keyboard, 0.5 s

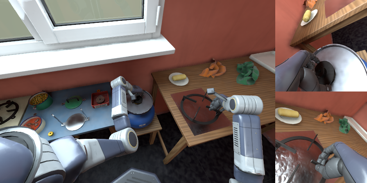R 401 525 339, -8 99 8, 59 -2 81, 0, tips 18 40 124, 21 54 122, 8 55 119, -12 60 122, -23 45 102. L -3 649 496, 0 100 0, -81 0 -59, 41, tips 17 -9 124, 14 -87 125, 7 -43 64, -10 -41 58, -22 -41 52. Base. Head 13 49. Camera 637, 0 75 66, 100 0 0

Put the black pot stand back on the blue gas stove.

L> d1 e8 x15 thumb -1 0 0 middle 0 -1 -1 ring -1 -1 -1 little -1 0 -1
